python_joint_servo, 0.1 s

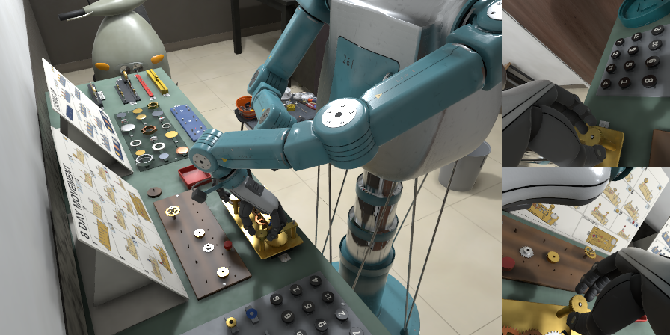R joints 34 13 -66 101 -4 -105 91, 414 -68 81, 0 0 -100, 86 -51 0, 26, tips 15 27 124, 24 67 125, 6 68 125. L joints 68 -3 -92 48 81 -109 -165, 414 75 81, 0 0 -100, 77 -64 0, 27, tips 15 -26 124, 24 -68 125, 6 -68 125. Torso joints 432. Base. Camera 692 640 717, -34 -73 -59, -89 45 -4
right.servo_j([0.594, 0.223, -1.148, 1.771, -0.065, -1.841, 1.583])
right.gripper.move(0.026)
right.move_thumb(0.015, 0.027, 0.124)
right.move_index(0.024, 0.067, 0.125)
right.move_middle(0.006, 0.068, 0.125)
left.servo_j([1.187, -0.057, -1.613, 0.833, 1.416, -1.902, -2.881])
left.gripper.move(0.027)
left.move_thumb(0.015, -0.026, 0.124)
left.move_index(0.024, -0.068, 0.125)
left.move_middle(0.006, -0.068, 0.125)
torso.move(0.432)
base.move(0.000, 0.000, 0.000)

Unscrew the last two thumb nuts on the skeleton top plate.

right.servo_j([0.595, 0.230, -1.151, 1.778, -0.062, -1.831, 1.572])
right.gripper.move(0.018)
right.move_thumb(0.015, 0.030, 0.124)
right.move_index(0.024, 0.062, 0.125)
right.move_middle(0.006, 0.063, 0.125)
left.servo_j([1.186, -0.061, -1.607, 0.822, 1.419, -1.901, -2.873])
left.gripper.move(0.019)
left.move_thumb(0.015, -0.029, 0.124)
left.move_index(0.024, -0.063, 0.125)
left.move_middle(0.006, -0.063, 0.125)
